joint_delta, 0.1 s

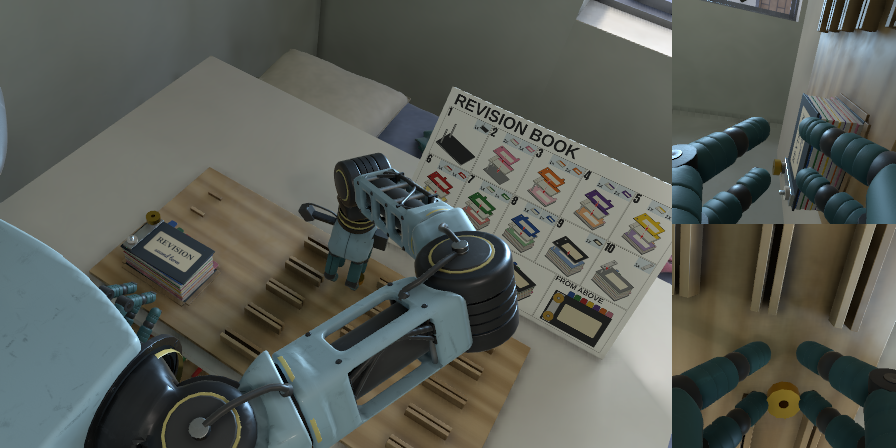R joints 99 34 -122 88 99 -64 43, 512 -176 53, 1 0 -100, 99 13 0, 15, tips 19 -16 131, 19 15 131, -19 17 132, -19 -18 132. L joints 10 32 -104 127 -82 -98 97, 266 44 105, 99 -7 -10, -11 -17 -98, 17, tips 19 17 131, 19 -16 131, -19 -16 131, -19 16 131. Torso joints 672. Base. Camera -67 -373 897, 60 24 -77, 47 -88 9

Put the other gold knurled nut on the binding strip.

R515474520538501481328501t500501500i500500500m500495499r500505499 L500500500501500500499501t500500500i500500500m500500500r500500500 B500500500
